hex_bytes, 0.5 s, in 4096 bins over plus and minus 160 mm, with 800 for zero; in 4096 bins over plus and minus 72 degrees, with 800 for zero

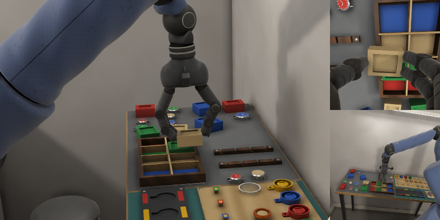R 36 461 1233, 5 100 -3, -100 5 3, 55, tips 0 -39 176, 15 38 178, -15 38 178. Base. Camera 550, -1 32 95, 100 5 0

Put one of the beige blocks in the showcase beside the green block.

8CC8C28AC80480077ABC2800800800800800800800800800800800800
